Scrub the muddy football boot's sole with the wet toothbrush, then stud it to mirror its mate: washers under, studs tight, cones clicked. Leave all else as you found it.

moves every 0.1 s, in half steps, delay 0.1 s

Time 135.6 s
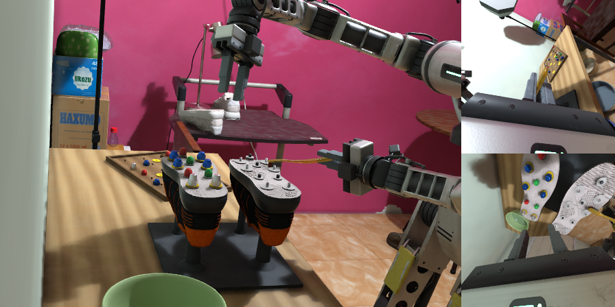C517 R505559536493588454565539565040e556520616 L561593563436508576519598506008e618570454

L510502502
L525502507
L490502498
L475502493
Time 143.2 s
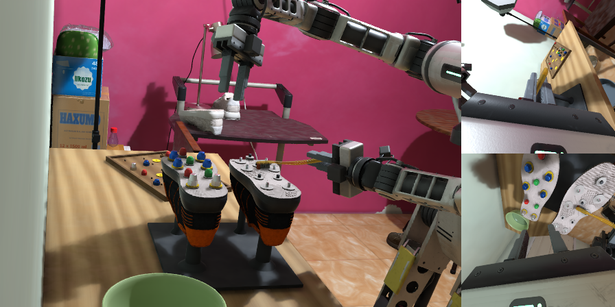C517 R506559536493588454565539565040e556520616 L554593557436508576519598506008e621570453

L475502493
L496502498
L522502505
L506502502
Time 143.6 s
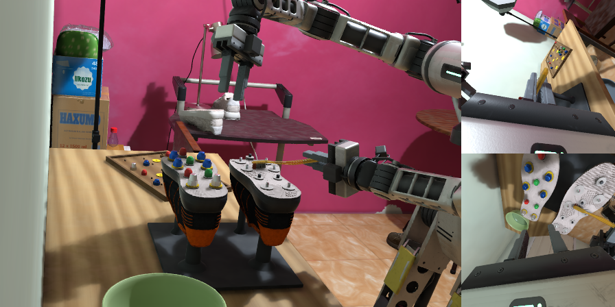C517 R505559536493588454565539565040e556520616 L553593557436508576519598506008e620571453

L480500496
L494502498
L518502503
L504502500
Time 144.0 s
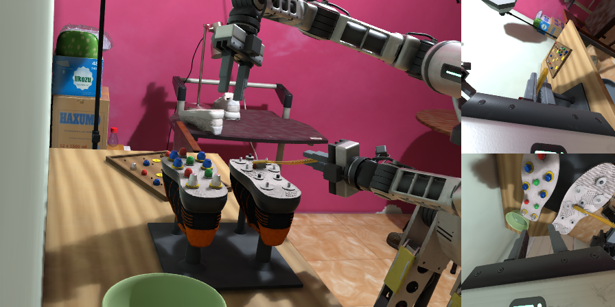C517 R505559536493588454565539565040e556520616 L553593557436508576519598506008e620570453

L481502494
L494502499
L519502506
L506502501
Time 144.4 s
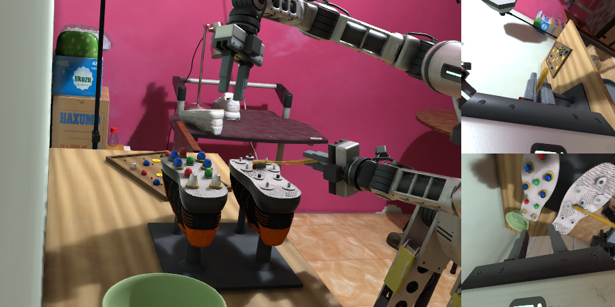C517 R505559536493588454565539565040e556520616 L553593557436508576519598506008e621571453

L481502494
L493502497
L517502505
L506502502
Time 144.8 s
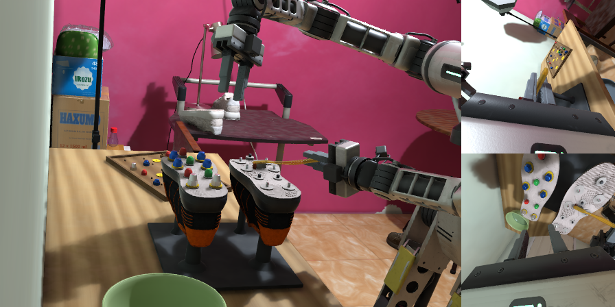C517 R505559536493588454565539565040e556520616 L553593557436508576519598506008e621571453

L481500494
L493502497
L517502505
L506502502
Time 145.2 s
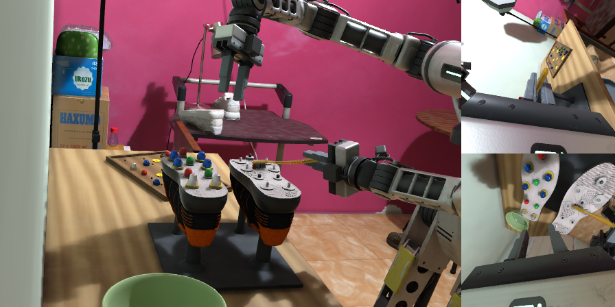C517 R505559536493588454565539565040e556520616 L553593557436508576519598506008e620570453

L483502495
L494502498
L518502503
L506502502
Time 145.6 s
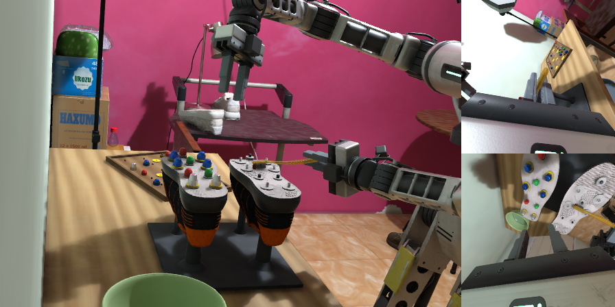C517 R505559536493588454565539565040e556520616 L553593557436508576519598506008e620570453

L481502494
L494502498
L519502506
L506502502
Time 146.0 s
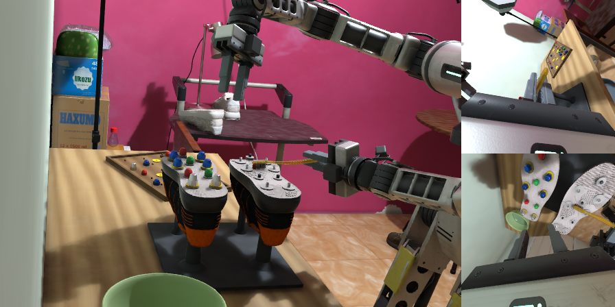C517 R505559536493588454565539565040e556520616 L553593557436508576519598506008e621571453

L481500494
L494502498
L519502506
L506502502
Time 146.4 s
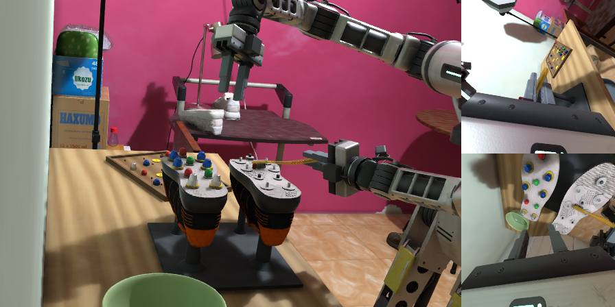C517 R505559536493588454565539565040e556520616 L553593557436508576519598506008e620570453

L481500494e493494501
L494502498
L519502506
L506502502
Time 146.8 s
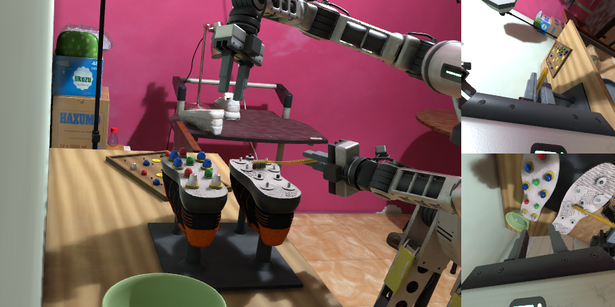C517 R505559536493588454565539565040e556520616 L552592557436508576519598506008e620570453

L481500494
L494502498
L520502504
L506502501
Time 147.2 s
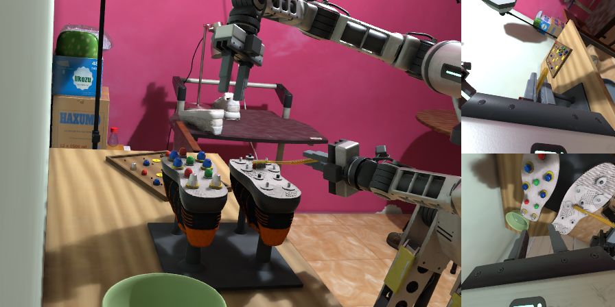C517 R505559536493588454565539565040e556520616 L553593557436508576519598506008e620569453

L480502496
L490502498
L515502505
L520502504
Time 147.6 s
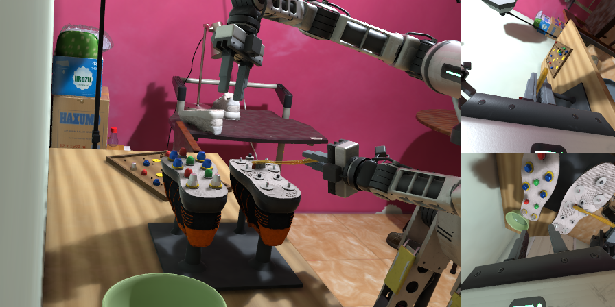C517 R505559536493588454565539565040e556520616 L552593557436508576519598506008e620570453

hold
L502502501
hold
hold
L502476501
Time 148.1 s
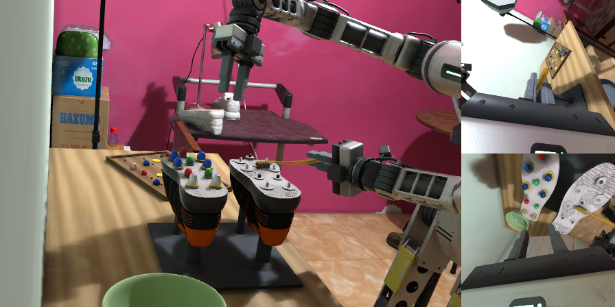C517 R505559536493588454565539565040e556520616 L554593558436508576519598506008e620569453

L496448494502498496500
L473436462506488492500
L450438428512480488500
L442438412517474486500
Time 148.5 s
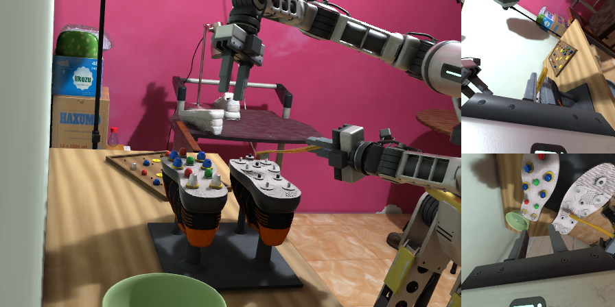C517 R505559536493588454565539565040e556520616 L550582552432509572524597510007e618561450

L441438409519472486500
L440440411518472488500
L439444408518472488500
L437452403520472489500
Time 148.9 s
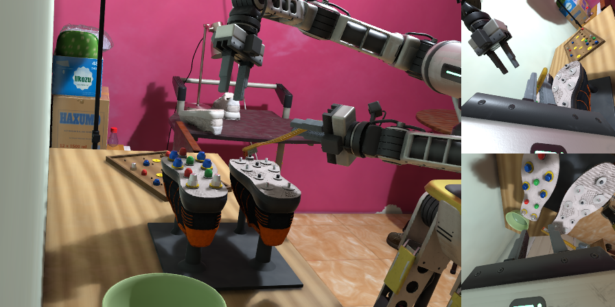C517 R505559536493588454565539565040e556520616 L537569532419508558530591529007e624551444

L436464400522474490500
L435478398521474492500
L433494397521472492500
L435510398523472492500
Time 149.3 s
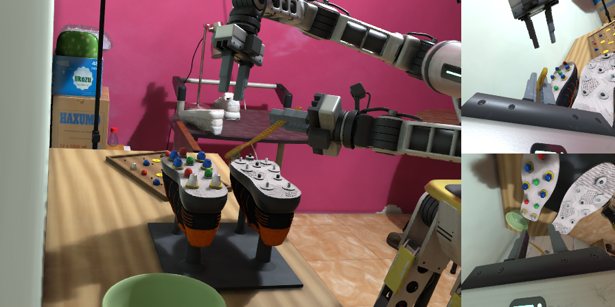C517 R505559536493588454565539565040e556520616 L523562510409506542528582549007e628547442

L437526399522474494500
L440542402522474494500
L443552406523472497500
L443558410523472497500
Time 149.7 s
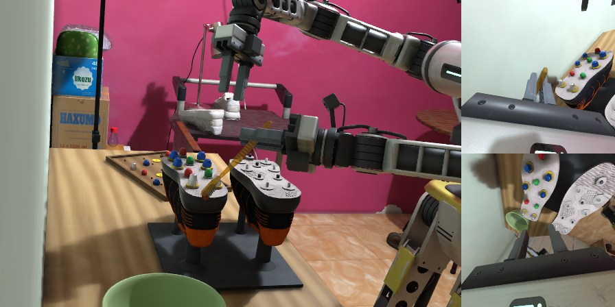C517 R505559536493588454565539565040e556520616 L510569488403505524520571568007e628554443

L445562411522474499500
L448564414523474501500
L454568421523474501500
L468558447517480501500
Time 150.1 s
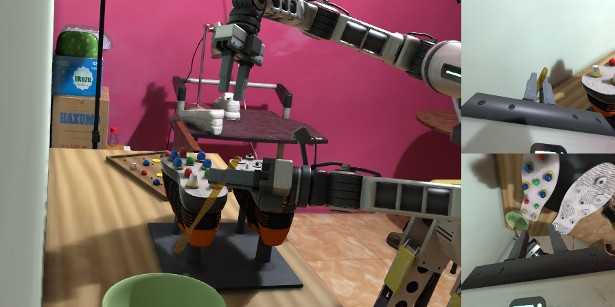C517 R505559536493588454565539565040e556520616 L498582468400503505506557582007e624570451

L485546474511488500500
L490536487508490501500
L492534488508490501500
L491532490508492501500
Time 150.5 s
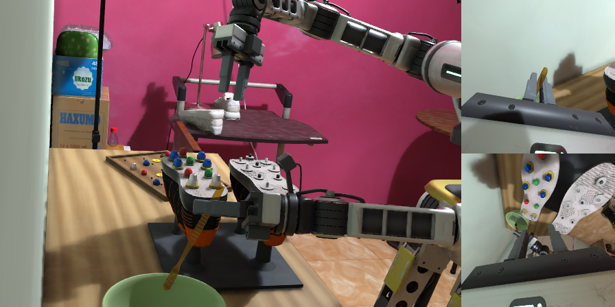C517 R506559536493588454565539565040e556520616 L494592462400502496497549587007e621582462

L492530488506492501500
L495536491504494500500
L498542495
L502546496
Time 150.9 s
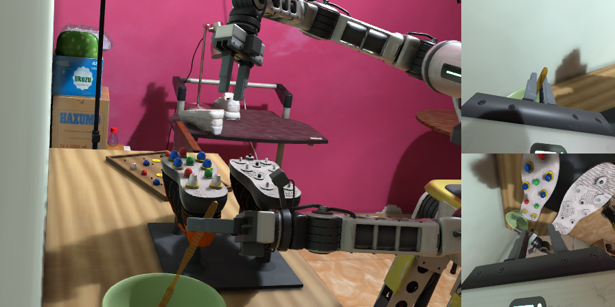C517 R506559536493588454565539565040e556520616 L493600460400502491494545589007e619592476

L502538496
L501538498500498500500
L500538500
L498536499500498500500
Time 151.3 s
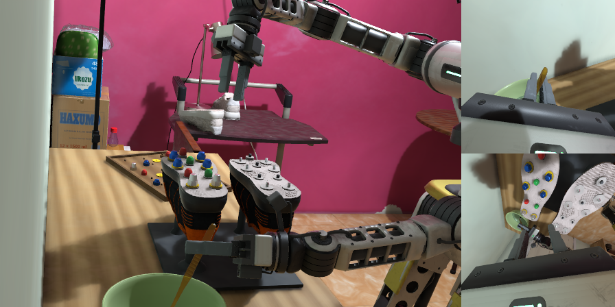C517 R506559536493588454565539565040e556520616 L493609459400502491493545589007e615596490

L499522497
hold
L500500500
hold
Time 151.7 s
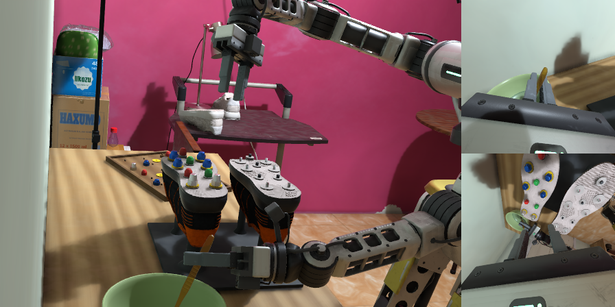C517 R505559536493588454565539565040e556520616 L493613459401502490492545589007e612595493

L500494500
L501472498
L501450498
L502448501500502500500
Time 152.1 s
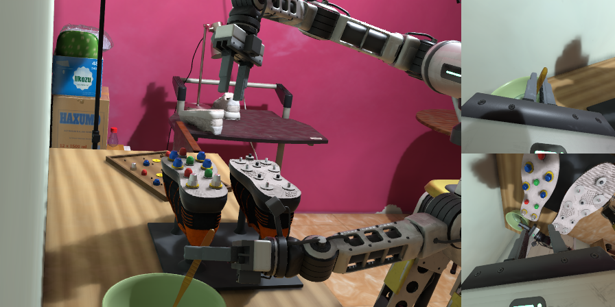C517 R505559536493588454565539565040e556520616 L493609459401502490492545589007e613596492

L502458505497504501500
L502464505496504500500e516492457
L503466503496504500500e516484448
L503466503498506499500e513480449
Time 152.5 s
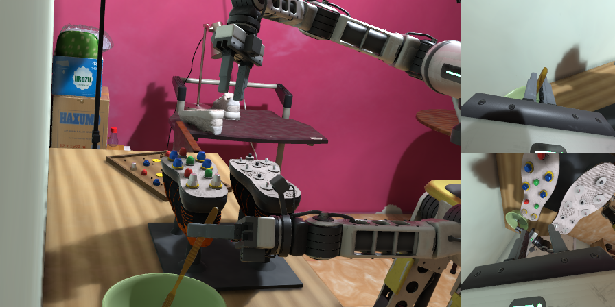C517 R505559536493588454565539565040e556521616 L493601460400502492494547588007e618595482

L504464506498506499500
L509458515494508499500
L532446538484516497500
L554436561475526498500
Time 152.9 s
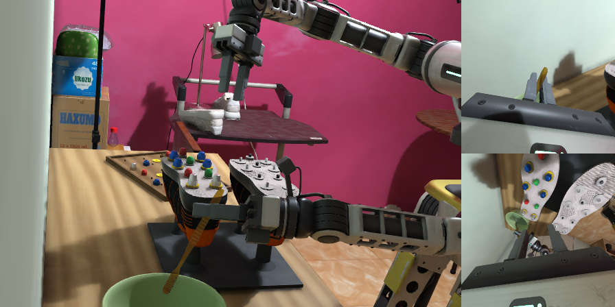C517 R505559536493588454565539565040e556520616 L494593462400502497498550587007e620594476

L571444577471530501500
L577458588472532503500
L579466593472532503500
L581470594472532505500
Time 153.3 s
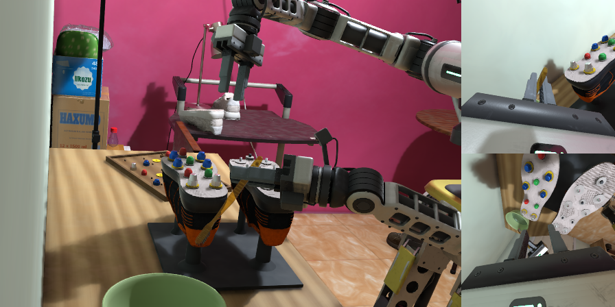C517 R505559536493588454565539565040e556520616 L511580480402504519517568571007e632598473

L583476595472534505500
L585484596473534508500
L585494596474534510500
L588500595474534510500e547484472
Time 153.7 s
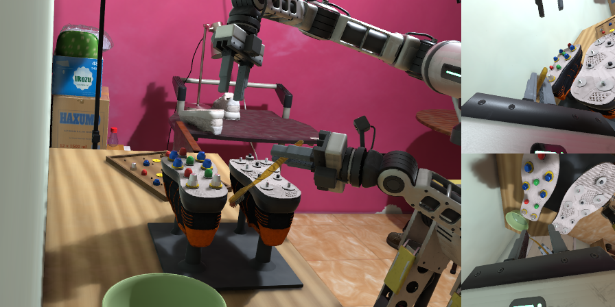C517 R505559536493588454565539565040e556520616 L529575500409506541528582550007e645596465

L588508595476534511500e543484475
L586514594477534514500e537480475
L587520592476534516500e533478475
L586522589478532515500e527480479
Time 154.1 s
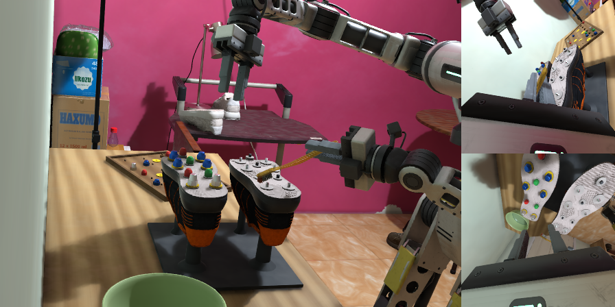C517 R505559536493588454565539565040e556521616 L548577520421508560529592526007e654592460

L578522582483530514500e519486486
L566524570485526515500e512490492
L545530548489520510500
L527538529493512506500
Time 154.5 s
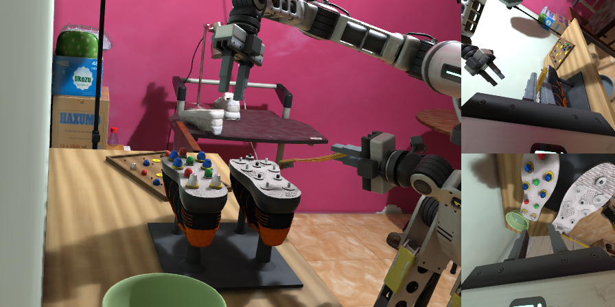C517 R505559536493588454565539565040e556521616 L564582537434508574522597508007e659589457

L512542512497506503500
L505540504
L500532500
L486522496
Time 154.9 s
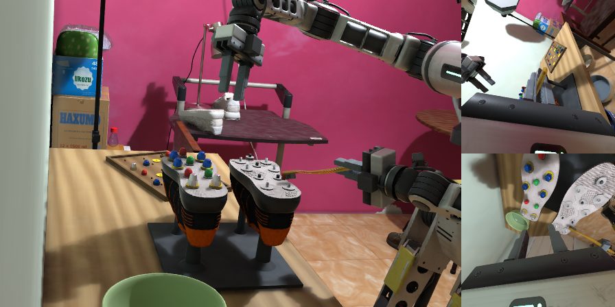C517 R505559536493588454565539565040e556520616 L566591539437509577520598505007e661590457

L452510486
L421506477
L407502473
L431502479
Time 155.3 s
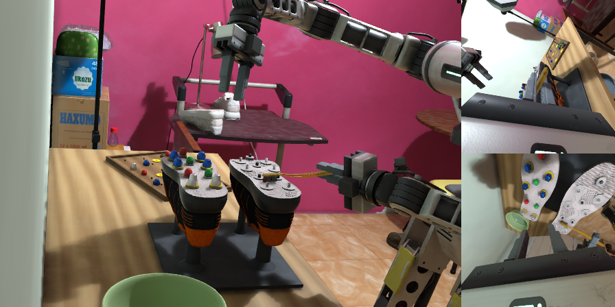C517 R505559536493588454565539565040e556520616 L554593536437508577519598505008e655593461

L504502500
L573502518
L601502528
L579500523
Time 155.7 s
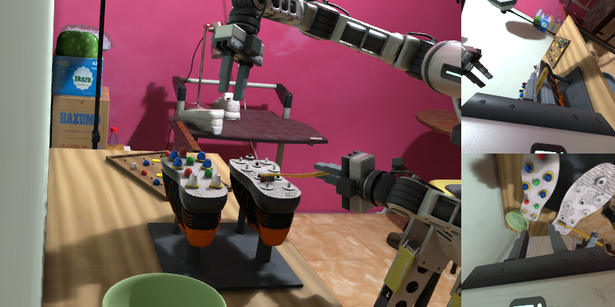C517 R506559536493588454565539565040e556521616 L558593537436509576519598505008e654593461

L502502501
L432502481
L401502472
L424500480
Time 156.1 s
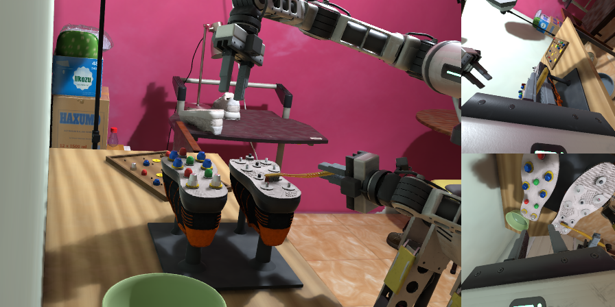C517 R506559536493588454565539565040e556520616 L555593536437509577519598505008e656593460

L501502498
L571502518
L597502527
L586500524
